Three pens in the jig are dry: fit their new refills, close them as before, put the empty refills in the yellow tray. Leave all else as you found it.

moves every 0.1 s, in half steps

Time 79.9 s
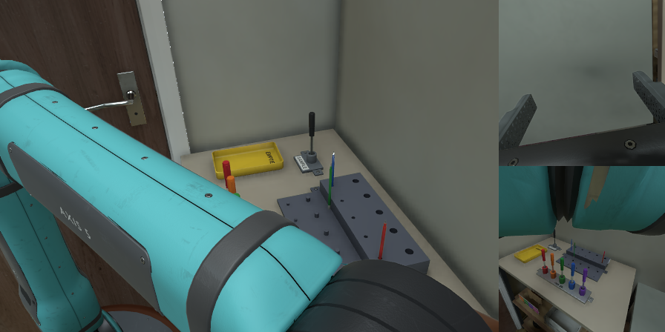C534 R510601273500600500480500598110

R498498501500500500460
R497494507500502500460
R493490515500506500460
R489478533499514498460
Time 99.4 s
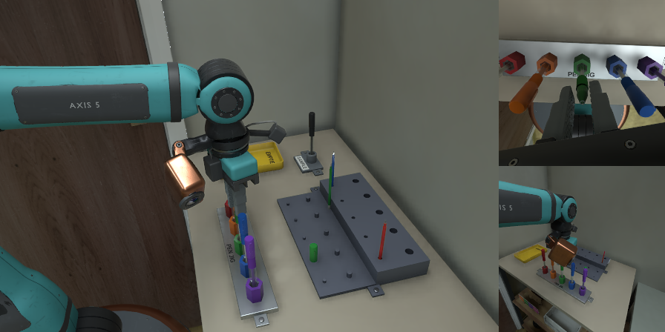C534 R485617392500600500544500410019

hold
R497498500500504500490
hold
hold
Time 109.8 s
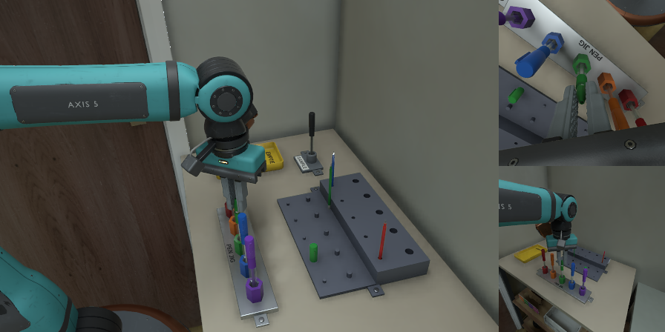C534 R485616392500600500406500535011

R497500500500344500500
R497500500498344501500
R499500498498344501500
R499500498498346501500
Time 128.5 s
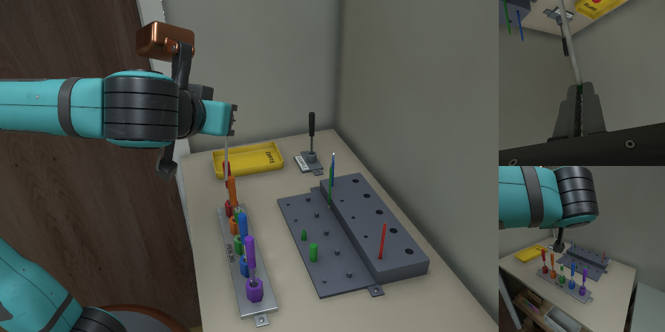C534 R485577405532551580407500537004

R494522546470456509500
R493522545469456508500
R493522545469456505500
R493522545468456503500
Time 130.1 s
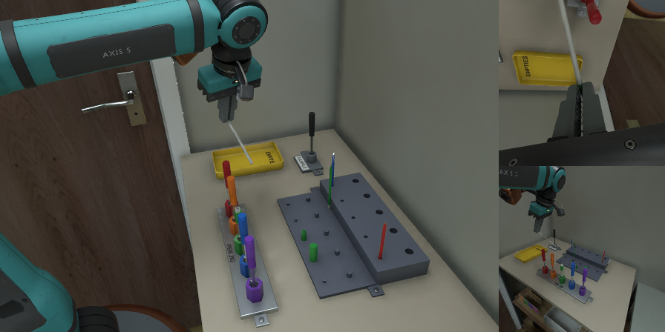C534 R481591435482594529416500446004

R492520547476456480500
R492520547478456479500
R492520547477456477500
R491520546478456476500
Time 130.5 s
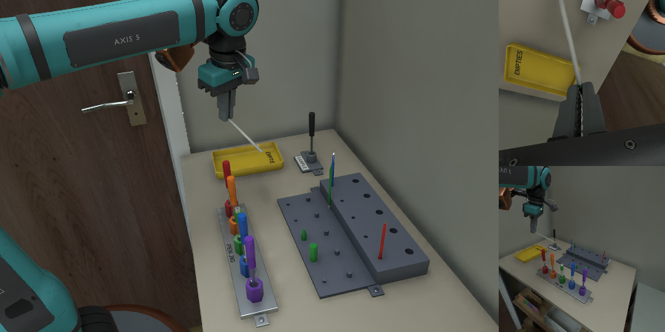C534 R480594441486598515429500430004

R491522546480456475500
R491520546484456474500
R491520546486456473500
R494524546487456472500
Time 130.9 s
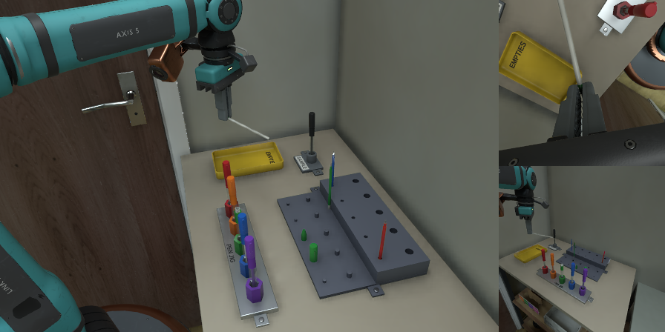C534 R479598448498600502447500415004

R493536545487458472500
R493564542489460474500
R492594537493466476500
R494620529494474482500
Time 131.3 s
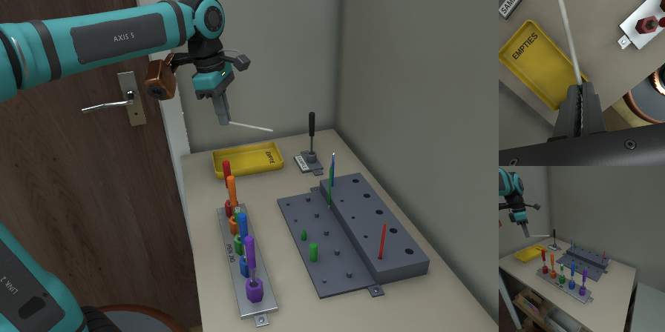C534 R478607456514599495470500405004

R496628518498482487500
R496610508
R497582502
R497546500
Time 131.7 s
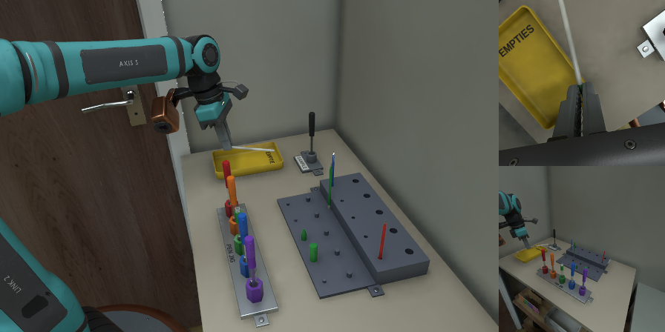C534 R478625459520598496478500403004

hold
hold
hold
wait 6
R497500502500496500500
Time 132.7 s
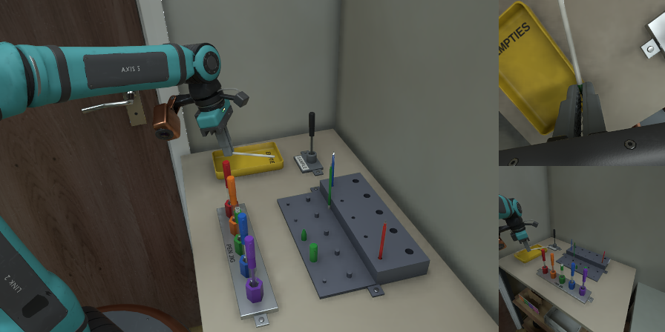C534 R478628459520598496478500403004

R496504508500490500500
R493514517500478500500
R493522525500468500500
R490530531500460500500
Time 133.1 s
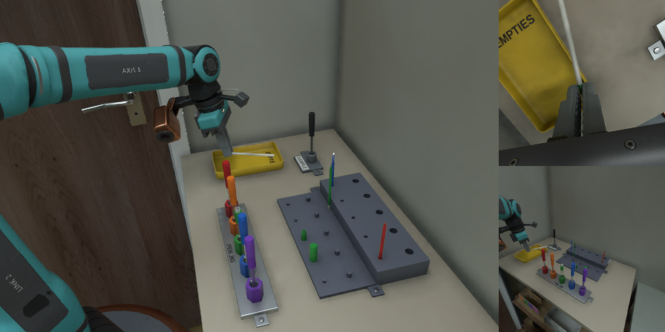C534 R477629461520598497486500401004

R491534536500456500500
R490536534500460500500
R493538527500466500500
R494546516502478499500
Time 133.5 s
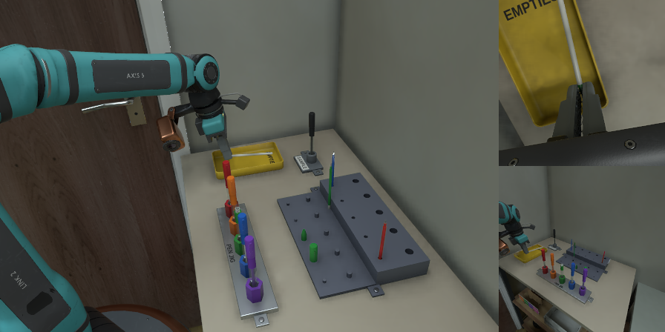C534 R476635466520598502508500400004

R496554508
R497552502
R497540500500498500510
R499524498
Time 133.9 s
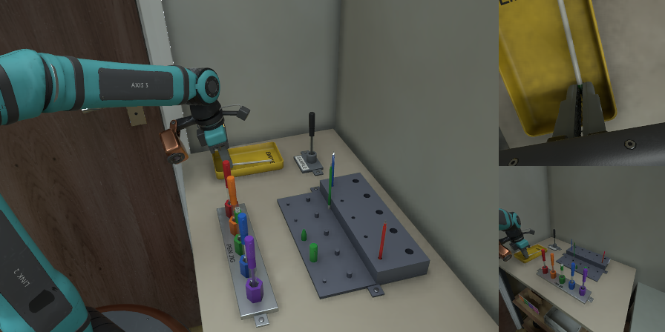C534 R476643467520598503513500401004

R499510498
hold
hold
hold
R499484498
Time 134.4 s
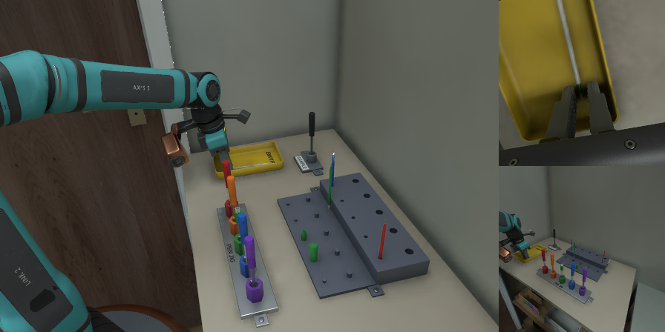C534 R476645467520598503514500401014

R499466498
R502434496500502500500
R507406493501506502504
R520386480501518504500
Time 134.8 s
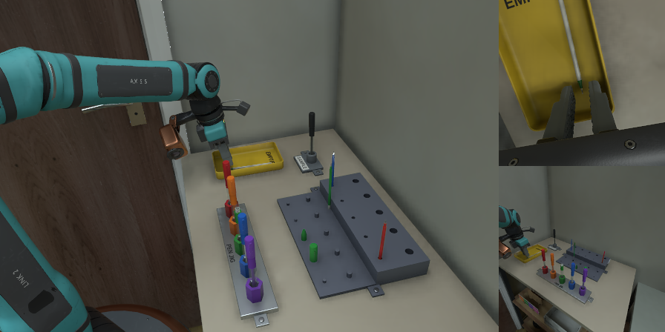C534 R476637467520598503513500401018

R537378469500528507500
R549376458500538510500
R558376451499544513500
R563388448501548512500
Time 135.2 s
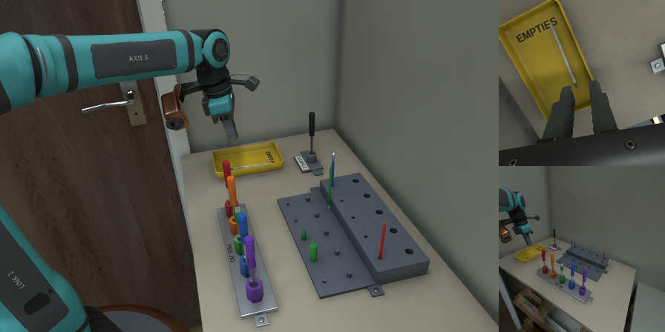C534 R483619462516599500496501400018

R565406446500550510500
R565430444501552509500
R565452444500552507500
R567470442502552506500
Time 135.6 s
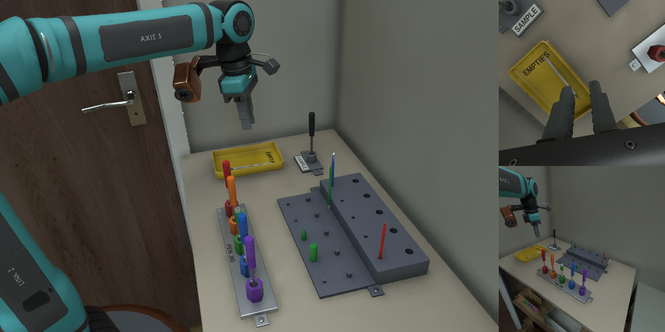C534 R493606454509600497469500405018

R567482442501552504500
R570492443502552503500
R568498444502552503500
R567502442502552503500
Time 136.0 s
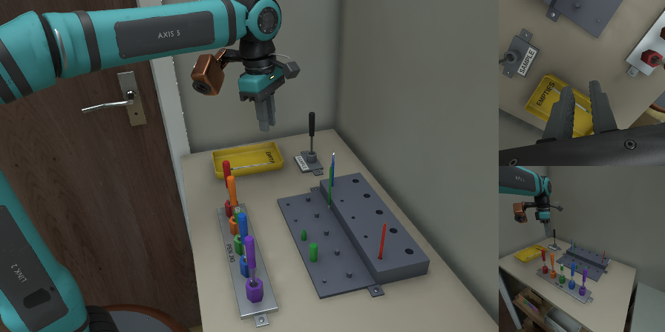C534 R504604445506600496444500417018

R567502442502552503500
R567502442502552503500
R567502442504552502500
R567502442504552502500
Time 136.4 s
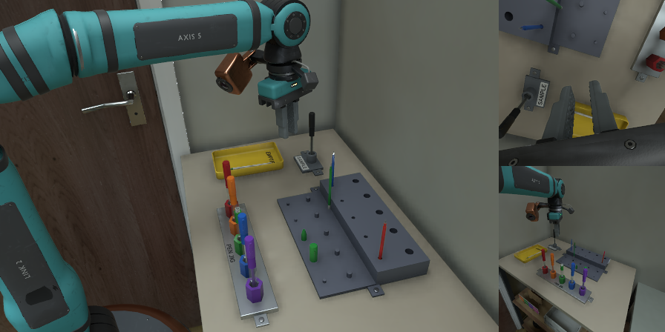C534 R514605436502600497423500436018

R568502444503552500500
R568502444503552500500
R567504445503550500500
R562514446503548500500
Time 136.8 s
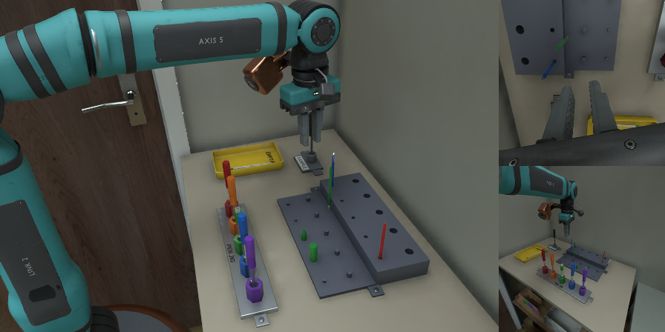C534 R525606428501600498408500460018

R555524453503542500500
R539532465503532500500
R524536478
R509526489
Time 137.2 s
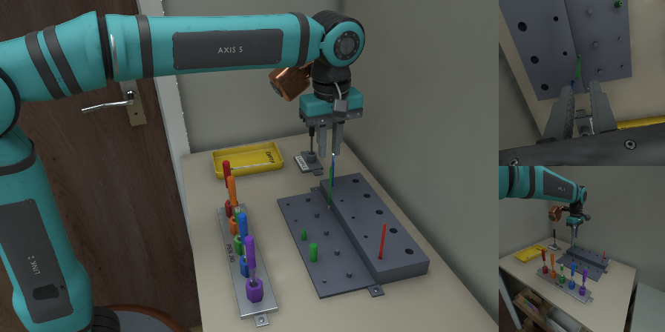C534 R533610422500600500402500478018

hold
hold
hold
hold
R500506500
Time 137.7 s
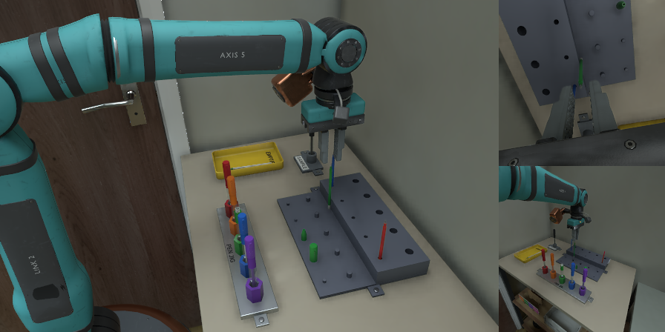C534 R533612421500600500402500479018

R501516502
R501528502
R500534500500502500500
R499534498
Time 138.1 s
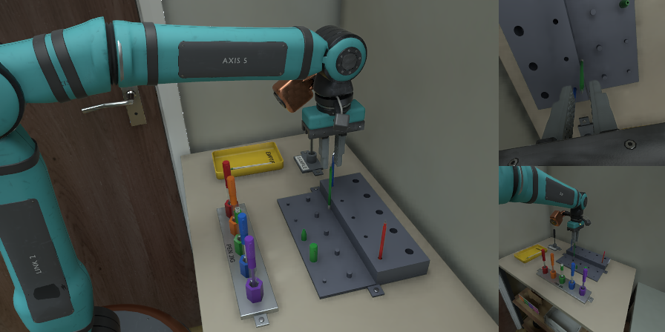C534 R534616421500600500402500479018

R499530498
hold
R497510500
hold
